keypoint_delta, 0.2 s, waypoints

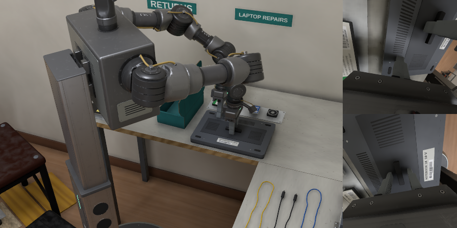R 202 1180 1471, 0 100 0, -40 0 -92, 40. L 150 1182 1572, -14 94 -31, -38 -34 -86, 0. Camera 1219, -3 60 80, 100 5 0

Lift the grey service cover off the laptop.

R500500500485500464517500537 L500501500499499496502502504
